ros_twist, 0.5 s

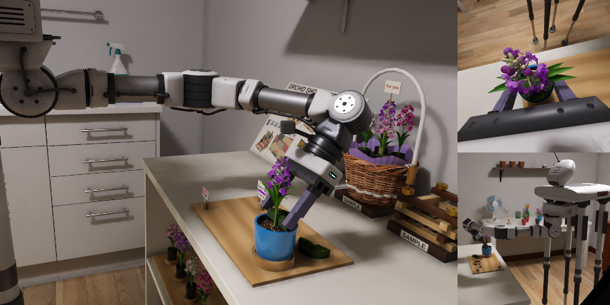R 493 -466 106, -54 23 -81, 37 93 1, 67. Base. Camera -28 -829 398, 69 66 -28, 70 -71 6

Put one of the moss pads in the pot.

twist: {linear: {x: -0.001, y: -0.001, z: -0.004}, angular: {x: 0.00, y: 0.00, z: 0.00}}
gripper: {position: 0.078}
cmd_vel: {linear: {x: 0.000, y: 0.000}, angular: {z: 0.000}}
